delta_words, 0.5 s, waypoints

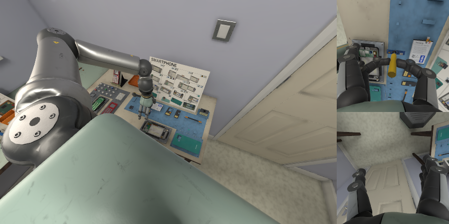R 521 288 1, 0 100 0, -84 0 55, 126, tips 0 -75 145, 23 74 147, 0 74 147, -23 74 147. L -133 633 411, -8 100 -3, 38 6 92, 7, tips 0 14 128, 23 -79 145, 0 -11 131, -23 -78 145. Base. Head 33 58. Camera 1502, 0 85 53, 100 0 0

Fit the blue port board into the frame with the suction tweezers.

R right 0 tipaway 0 L right 73 down 1 near 104 tipaway 0 close 7t500482488i500500500m500531472r500500500 B500500500
